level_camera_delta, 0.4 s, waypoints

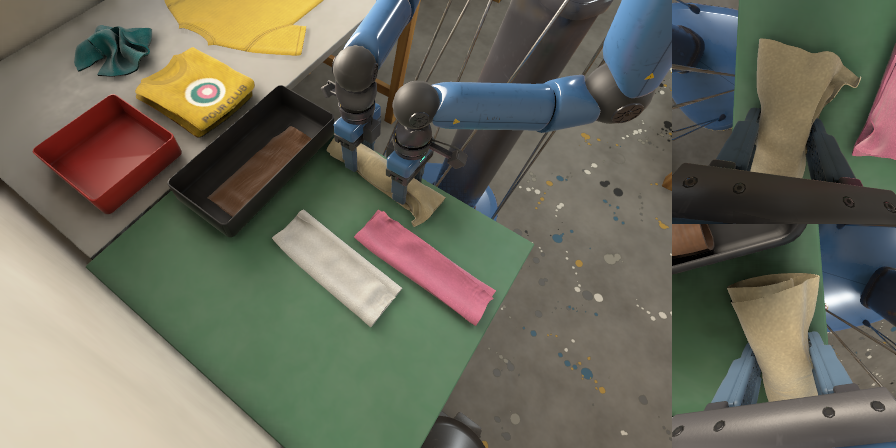R 59 686 534, 10 99 -7, 63 -1 78, 50. L 158 687 451, 10 99 -7, -63 1 -78, 49. Base. Camera 1503, 1 88 47, 100 -1 0

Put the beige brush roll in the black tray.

R500500500500500500494 L500500500500500500494 B500500500
